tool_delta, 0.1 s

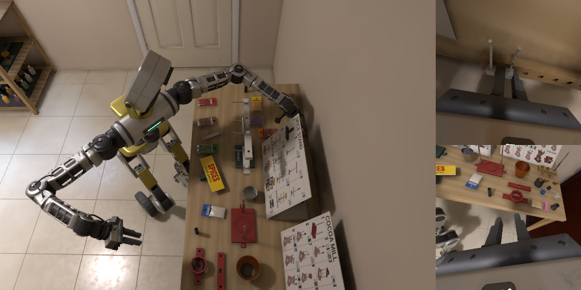R -353 1185 340, 75 66 -4, 25 -34 -91, 26. L 399 1362 1007, 50 87 4, -8 0 100, 15. Base. Camera 1402, -3 84 54, 100 4 0

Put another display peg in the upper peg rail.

R500500500 L498500497500500500485
